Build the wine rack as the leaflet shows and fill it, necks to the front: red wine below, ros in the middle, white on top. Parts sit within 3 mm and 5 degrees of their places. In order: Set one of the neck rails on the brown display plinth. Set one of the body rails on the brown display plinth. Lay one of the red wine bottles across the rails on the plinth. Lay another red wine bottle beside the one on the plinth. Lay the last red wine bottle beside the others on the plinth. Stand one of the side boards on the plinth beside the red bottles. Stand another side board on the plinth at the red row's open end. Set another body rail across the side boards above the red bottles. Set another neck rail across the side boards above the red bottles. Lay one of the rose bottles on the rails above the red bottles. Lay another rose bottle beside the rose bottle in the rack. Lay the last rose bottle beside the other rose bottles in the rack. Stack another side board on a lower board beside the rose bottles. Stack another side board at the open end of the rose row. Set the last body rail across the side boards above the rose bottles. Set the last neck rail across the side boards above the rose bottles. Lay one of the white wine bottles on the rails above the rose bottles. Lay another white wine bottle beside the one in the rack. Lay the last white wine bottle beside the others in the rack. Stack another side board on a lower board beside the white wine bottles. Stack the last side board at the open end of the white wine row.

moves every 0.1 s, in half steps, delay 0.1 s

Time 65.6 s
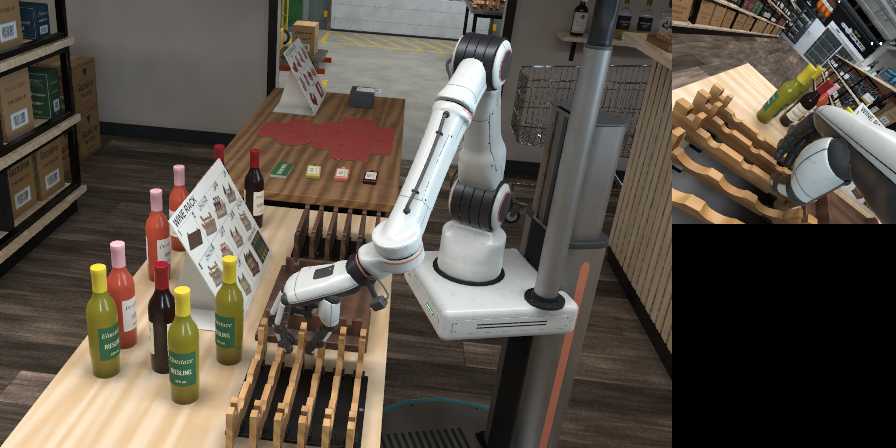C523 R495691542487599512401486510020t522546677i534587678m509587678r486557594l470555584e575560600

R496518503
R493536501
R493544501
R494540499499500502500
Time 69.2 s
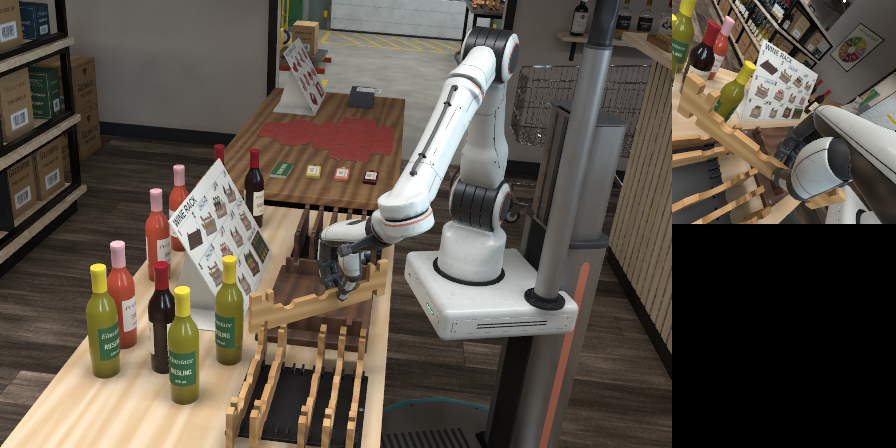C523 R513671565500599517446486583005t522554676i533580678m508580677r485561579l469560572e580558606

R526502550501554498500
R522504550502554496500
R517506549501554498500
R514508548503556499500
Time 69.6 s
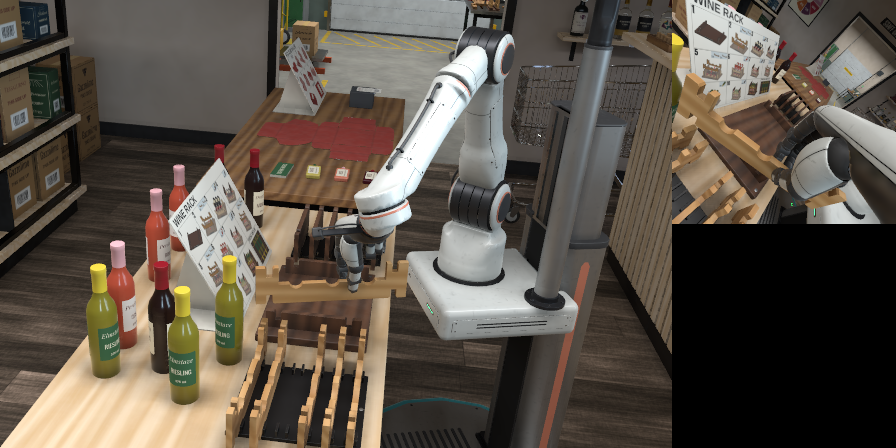C523 R520672575507599514483487598005t522554676i533580678m508580677r485561579l469560572e577558606

R512506547503554499500
R508506545501554498500t504539482m500481490
R506508544501554498500
R504508545503554499500
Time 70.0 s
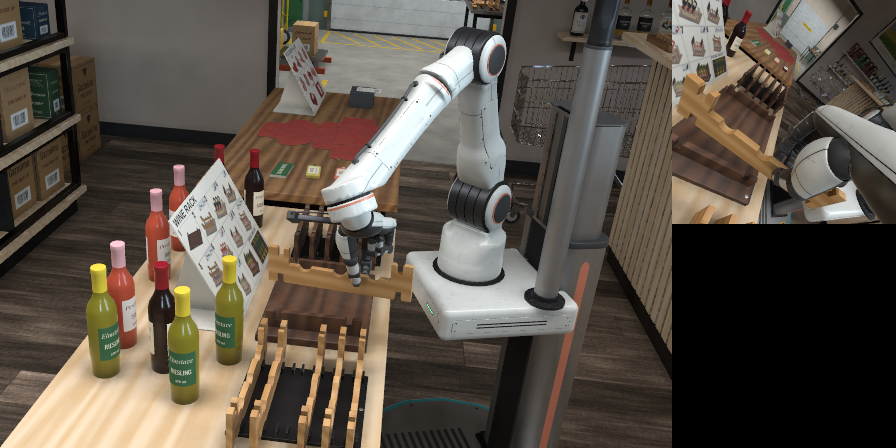C523 R523673585513599510525487596005t522554676i533580678m508580677r485561579l469560572e573559607

R504508545503552499500
R503508542501552498500
R501506541501552498500
R499506540500552500500
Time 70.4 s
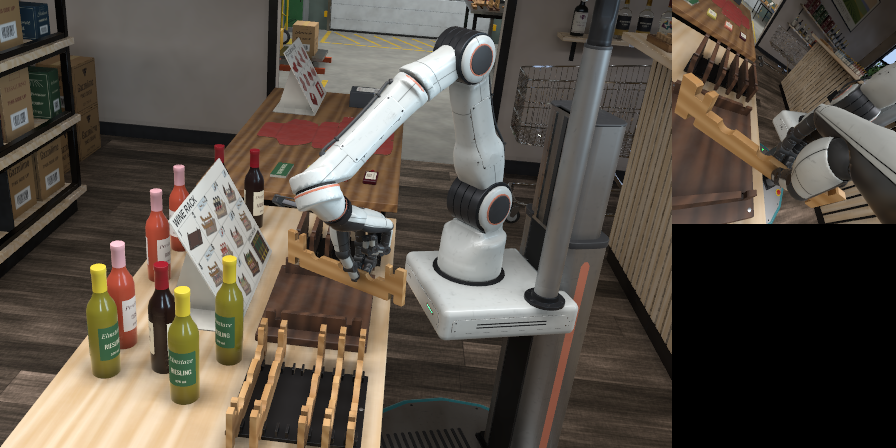C523 R523676594517598504561486578005t522553676i533580678m511580677r485561579l469560572e568560610

R499506540500552500500
R499506540500552500500
R500506538502552501500
R500508538502552501500
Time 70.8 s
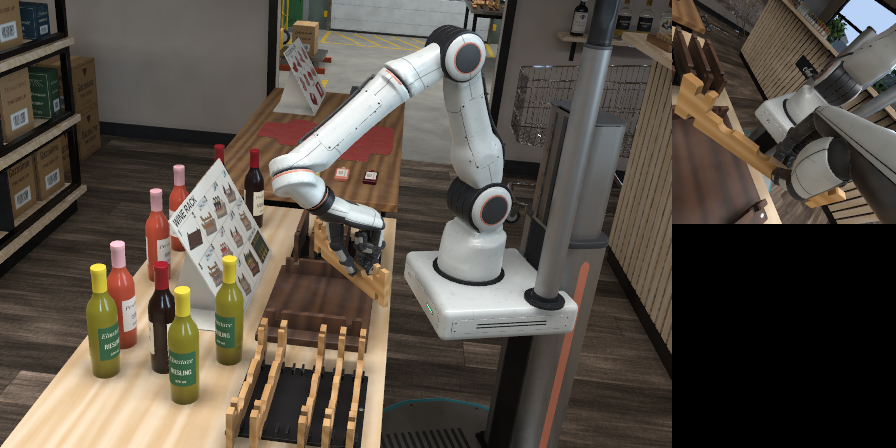C523 R523678602518598497587486547005t522553676i533580678m511580677r485561579l469560572e564560616

R499508536500550500500
R500510534499550502500
R500512530499544502500
R500516522500536500500
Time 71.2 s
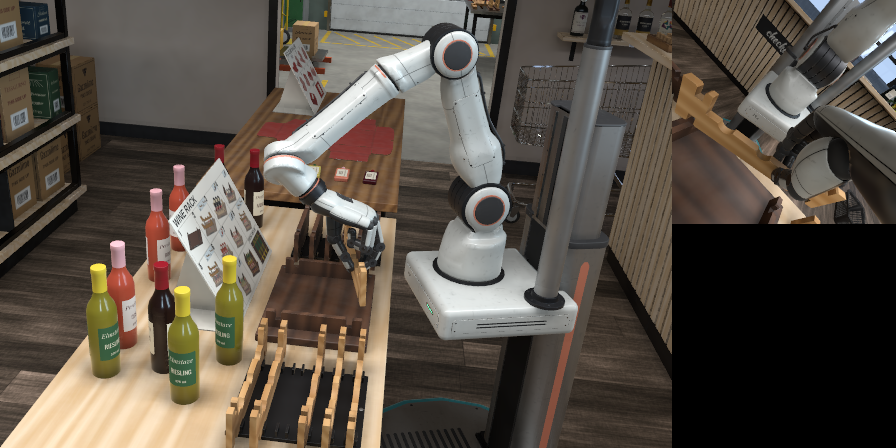C523 R523680609515598491599486508005t522553676i533580678m511580677r485561579l469560572e563560622

R500524513500522500500
R501528507
R501518503
hold
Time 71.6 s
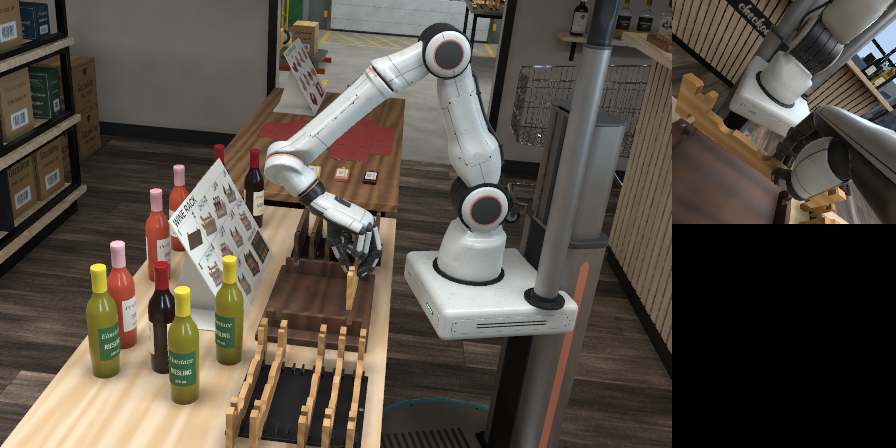C523 R522685612513598488598485491005t522553676i533580678m511580677r485561579l469560572e560561624

R502498501502500501500
hold
hold
hold
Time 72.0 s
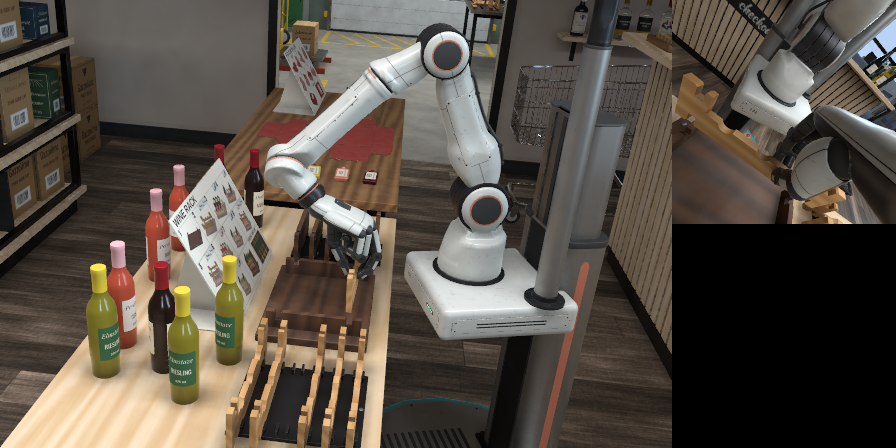C523 R522686612513598489599486491005t522553676i533580678m511580677r485561579l469560572e559561624

hold
hold
R503498499
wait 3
R500514500503498504500
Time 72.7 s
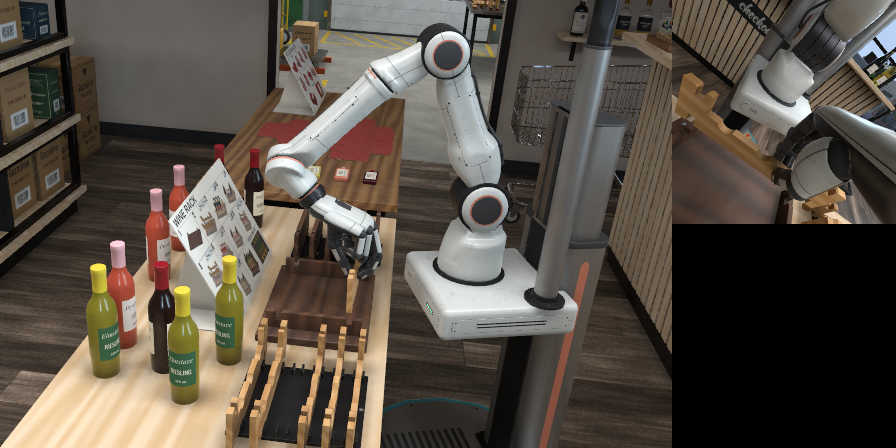C523 R522686612513598489599486491005t522553676i533580678m511580677r485561579l469560572e560561624

R501528498504496505500
R504532497504496505500
R503528499504498505500
R502524501
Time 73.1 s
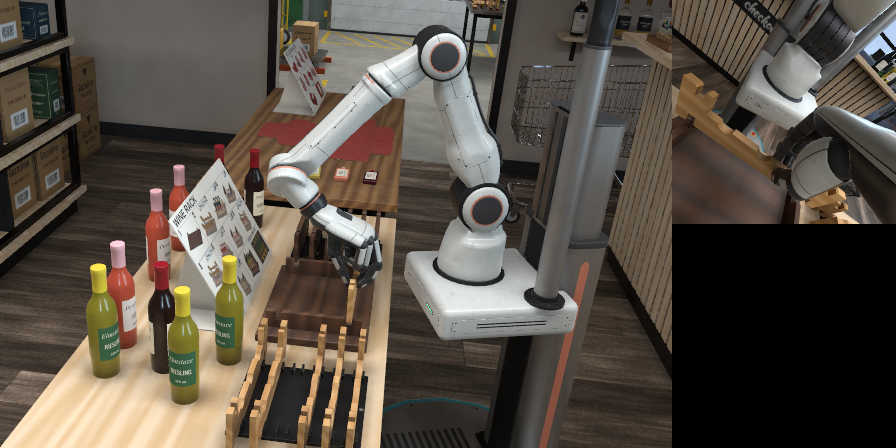C523 R523692612511599492599489493005t522553676i533580678m511580677r485561579l469560572e558561623

R501522503499500502500
R501522503
R502522501
R502522501
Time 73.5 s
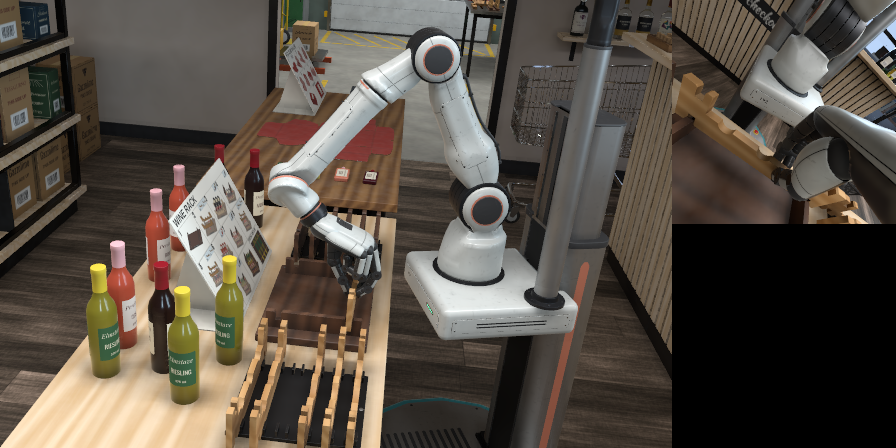C523 R522698612510599492599490493005t522553676i533580678m511580677r485561579l469560572e555563622

R502522501
R500520500
R500516500
R502508501
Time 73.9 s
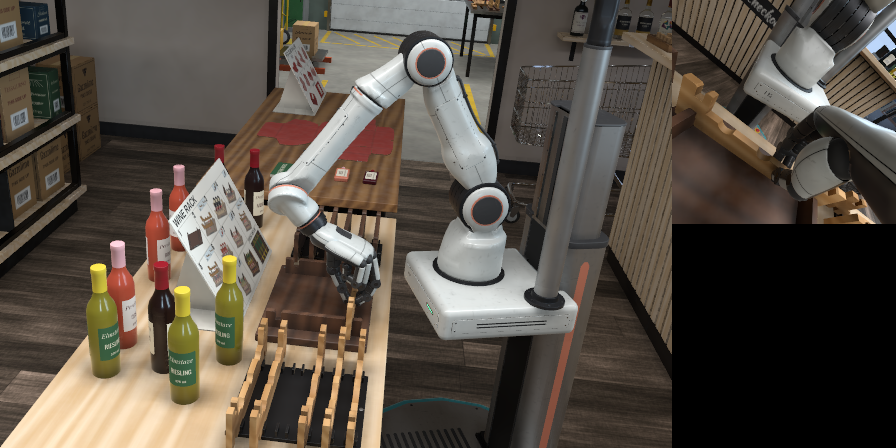C523 R522703612510599492599490493005t522553676i533580678m511580677r485561579l469560572e551565622

Rt503538483i497481492m497480490
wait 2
R501504503t501520493i497491497m498490496
Rt499500500i499500500m500499500
Rt500499500i499501500m500501500
